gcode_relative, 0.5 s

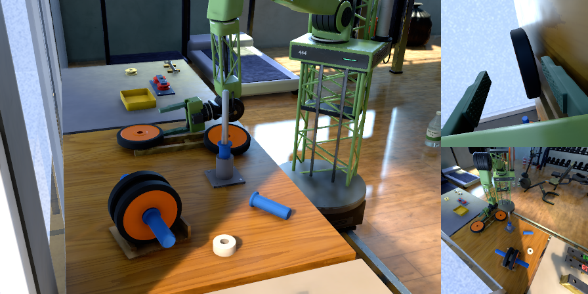R 899 -260 53, 81 -58 -9, -7 5 -100, 74. Base. Camera 2012 652 664, -76 -47 -44, -53 85 1

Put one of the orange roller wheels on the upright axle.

G91 G1 X29.5 Y-21.5 Z-1.7
